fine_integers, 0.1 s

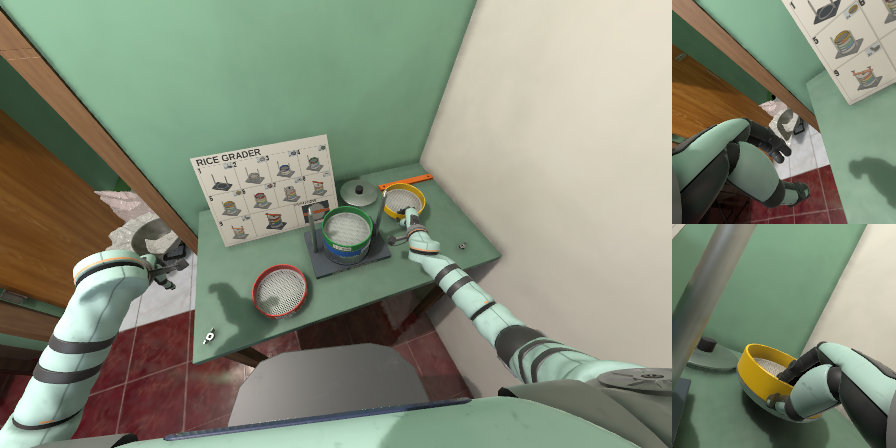R 578 -281 59, 64 15 -76, 75 -37 55, 0, tips 13 30 104, 18 44 105, 4 42 104. L 354 369 167, 0 0 -100, -79 -61 0, 36, tips 13 -15 105, 17 -63 105, 4 -64 105. Base. Head -5 49. Camera 94 -7 671, 61 -6 -79, -9 -100 0
57755,-28053,5920,22109,15837,9396,25,1292,3008,10414,1795,4371,10533,392,4214,10357,35430,36917,16654,28148,-13875,-41,3606,1285,-1501,10467,1749,-6344,10502,375,-6389,10493,0,0,0,-949,8638

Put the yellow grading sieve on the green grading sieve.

57737,-28033,7576,22049,15831,9446,0,1382,4383,9933,1694,3386,10153,418,4083,10328,35374,36946,16668,28149,-13875,-33,3581,1301,-1519,10383,1746,-6347,10500,376,-6402,10473,-2,4,-1,-944,8640
